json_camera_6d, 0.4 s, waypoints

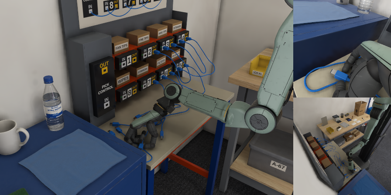R -24 207 1109, -5 100 5, -100 -5 7, 11, tips 23 35 128, 24 78 130, 8 52 90, -14 49 79. Base. Camera 714, 2 -88 -48
{"arm": {"position": [-0.024, 0.207, 1.109], "rotation": [-0.072, 0.044, -0.996, -0.996, -0.053, 0.070], "gripper": 0.011, "thumb": [0.023, 0.035, 0.128], "index": [0.024, 0.078, 0.130], "middle": [0.008, 0.052, 0.090], "ring": [-0.014, 0.049, 0.079]}, "base": [0.000, 0.000, 0.000]}

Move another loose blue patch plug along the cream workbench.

{"arm": {"position": [-0.025, 0.208, 1.111], "rotation": [-0.074, 0.046, -0.996, -0.996, -0.053, 0.072], "gripper": 0.005, "thumb": [0.022, 0.039, 0.129], "index": [0.024, 0.074, 0.131], "middle": [0.008, 0.052, 0.090], "ring": [-0.014, 0.049, 0.079]}, "base": [0.000, 0.000, 0.000]}
